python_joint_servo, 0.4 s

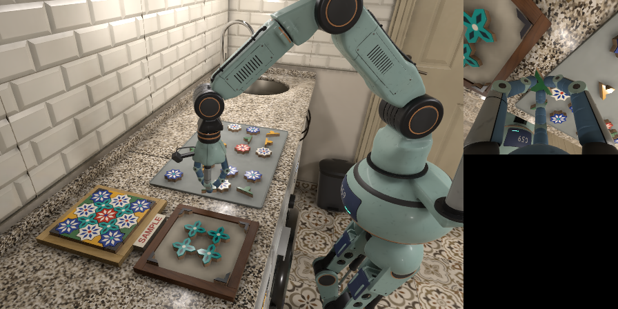R joints -8 37 92 -1 47 104, 533 79 69, -1 -1 -100, -8 -100 1, 16, tips 0 -16 146, 13 7 145, -15 8 146. Torso joints 316. Base. Camera 485 795 596, -1 -86 -51, -100 0 3
arm.servo_j([-0.147, 0.639, 1.614, -0.021, 0.823, 1.811])
arm.gripper.move(0.016)
arm.move_thumb(0.000, -0.016, 0.146)
arm.move_index(0.013, 0.007, 0.145)
arm.move_middle(-0.015, 0.008, 0.146)
torso.move(0.316)
base.move(0.000, 0.000, 0.000)

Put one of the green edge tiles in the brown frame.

arm.servo_j([-0.254, 0.817, 1.283, -0.019, 0.972, 1.734])
arm.gripper.move(0.001)
arm.move_thumb(0.000, -0.009, 0.143)
arm.move_index(0.006, 0.004, 0.142)
arm.move_middle(-0.006, 0.001, 0.141)
